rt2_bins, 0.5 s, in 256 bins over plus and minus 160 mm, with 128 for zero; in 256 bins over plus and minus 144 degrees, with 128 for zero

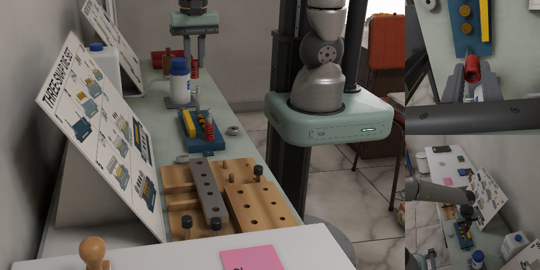R 109 -362 133, 1 0 -100, 0 -100 0, 20. Camera 1103 -512 421, -89 15 -43, 17 98 -1

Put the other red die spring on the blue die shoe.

0 118 133 113 128 128 128 255
